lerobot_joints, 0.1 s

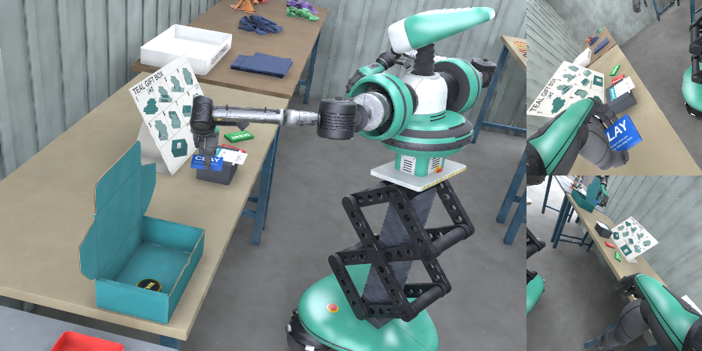R joints 78 85 -66 119 124 -59 -51, 421 -222 950, 4 17 -98, 26 95 18, 86, tips 15 -4 125, 21 97 126, 4 97 126, -12 98 121, -27 98 106. L joints 71 115 -73 68 145 -87 -93, 255 659 969, 4 -4 -100, -72 70 -5, 48, tips 15 -10 124, 21 -72 125, 4 -72 125, -12 -72 122, -27 -92 108. Torso joints 204. Base. Camera -760 1467 1683, 61 -62 -50, -65 -75 12
{"right_j1.pos": 77.6, "right_j2.pos": 85.4, "right_j3.pos": -66.0, "right_j4.pos": 118.7, "right_j5.pos": 124.5, "right_j6.pos": -59.1, "right_j7.pos": -51.2, "right_grip.pos": 90, "right_thumb_x.pos": 14.8, "right_thumb_y.pos": -4.2, "right_thumb_z.pos": 124.6, "right_index_x.pos": 20.8, "right_index_y.pos": 97.3, "right_index_z.pos": 125.5, "right_middle_x.pos": 3.6, "right_middle_y.pos": 97.2, "right_middle_z.pos": 125.6, "right_ring_x.pos": -12.2, "right_ring_y.pos": 97.8, "right_ring_z.pos": 121.4, "right_little_x.pos": -27.3, "right_little_y.pos": 98.2, "right_little_z.pos": 105.5, "left_j1.pos": 70.7, "left_j2.pos": 115.2, "left_j3.pos": -73.0, "left_j4.pos": 67.9, "left_j5.pos": 145.1, "left_j6.pos": -87.0, "left_j7.pos": -92.8, "left_grip.pos": 50, "left_thumb_x.pos": 14.8, "left_thumb_y.pos": -9.9, "left_thumb_z.pos": 124.5, "left_index_x.pos": 21.1, "left_index_y.pos": -72.5, "left_index_z.pos": 125.4, "left_middle_x.pos": 4.1, "left_middle_y.pos": -72.3, "left_middle_z.pos": 125.1, "left_ring_x.pos": -12.4, "left_ring_y.pos": -71.7, "left_ring_z.pos": 121.8, "left_little_x.pos": -27.1, "left_little_y.pos": -92.4, "left_little_z.pos": 108.0, "t1.pos": 204.1, "forward.pos": 0.0, "left.pos": 0.0, "turn_left.pos": 0.0}

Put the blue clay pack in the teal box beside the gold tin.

{"right_j1.pos": 77.7, "right_j2.pos": 85.5, "right_j3.pos": -65.9, "right_j4.pos": 119.4, "right_j5.pos": 124.2, "right_j6.pos": -59.0, "right_j7.pos": -50.6, "right_grip.pos": 90, "right_thumb_x.pos": 14.9, "right_thumb_y.pos": -4.3, "right_thumb_z.pos": 124.6, "right_index_x.pos": 20.5, "right_index_y.pos": 97.6, "right_index_z.pos": 125.4, "right_middle_x.pos": 3.6, "right_middle_y.pos": 96.9, "right_middle_z.pos": 125.5, "right_ring_x.pos": -12.2, "right_ring_y.pos": 97.4, "right_ring_z.pos": 122.0, "right_little_x.pos": -27.3, "right_little_y.pos": 98.9, "right_little_z.pos": 105.4, "left_j1.pos": 70.7, "left_j2.pos": 114.9, "left_j3.pos": -73.3, "left_j4.pos": 67.0, "left_j5.pos": 145.3, "left_j6.pos": -87.4, "left_j7.pos": -93.4, "left_grip.pos": 34, "left_thumb_x.pos": 14.8, "left_thumb_y.pos": -24.3, "left_thumb_z.pos": 123.4, "left_index_x.pos": 21.0, "left_index_y.pos": -65.5, "left_index_z.pos": 124.2, "left_middle_x.pos": 4.2, "left_middle_y.pos": -68.7, "left_middle_z.pos": 124.2, "left_ring_x.pos": -12.3, "left_ring_y.pos": -69.4, "left_ring_z.pos": 120.9, "left_little_x.pos": -26.9, "left_little_y.pos": -92.5, "left_little_z.pos": 108.1, "t1.pos": 204.1, "forward.pos": -3.2, "left.pos": 9.6, "turn_left.pos": 0.3}
